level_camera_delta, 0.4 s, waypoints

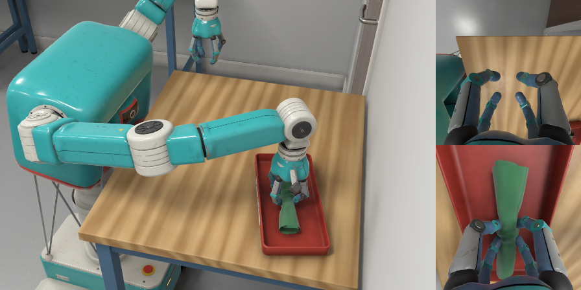R 162 827 826, 1 100 -1, -71 1 71, 30, tips 0 -21 123, 22 0 123, 0 23 123, -22 0 123. L -26 746 1313, 1 100 0, 86 -1 52, 41, tips 0 27 123, 27 0 123, 0 -27 123, -27 0 123. Camera 856, 0 64 77, 100 -1 0

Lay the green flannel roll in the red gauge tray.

R507505500500500500485t500523487i467500480m500466479r533500479 L500500500500500500499t500500500i500500500m500500500r499500500
